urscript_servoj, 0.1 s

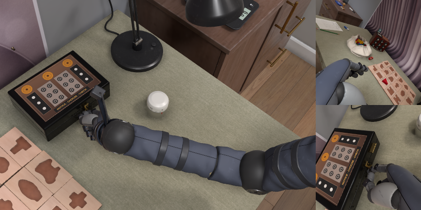R joints 12 14 13 84 -18 -69 142, 570 -502 68, 81 -16 -56, -48 -71 -51, 0, tips 33 78 95, 29 108 122, 6 40 64, -10 37 59, -22 37 54. L joints -19 30 -17 141 15 -41 89, 401 82 239, 32 -88 -36, -92 -38 11, 96, tips 15 12 123, 21 -106 124, 4 -106 125, -13 -107 122, -28 -104 102. Torso joints 746. Camera 466 -18 918, -12 -54 -84, -99 7 9
servoj([0.2173, 0.2436, 0.2232, 1.4688, -0.3153, -1.2121, 2.4776]) # right
rq_move(255) # right
set_thumb([0.033, 0.078, 0.095]) # right
set_index([0.029, 0.108, 0.122]) # right
set_middle([0.006, 0.040, 0.064]) # right
set_ring([-0.010, 0.037, 0.059]) # right
set_little([-0.022, 0.037, 0.054]) # right
servoj([-0.3337, 0.5221, -0.2951, 2.4524, 0.2629, -0.7166, 1.5558]) # left
rq_move(0) # left
set_thumb([0.015, 0.012, 0.123]) # left
set_index([0.021, -0.106, 0.124]) # left
set_middle([0.004, -0.106, 0.125]) # left
set_ring([-0.013, -0.107, 0.122]) # left
set_little([-0.028, -0.104, 0.102]) # left
set_torso([0.746])

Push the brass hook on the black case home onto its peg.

servoj([0.2133, 0.2478, 0.2287, 1.4800, -0.3082, -1.2194, 2.4693]) # right
set_thumb([0.033, 0.078, 0.094]) # right
set_index([0.029, 0.110, 0.121]) # right
set_middle([0.005, 0.040, 0.064]) # right
set_little([-0.022, 0.038, 0.055]) # right
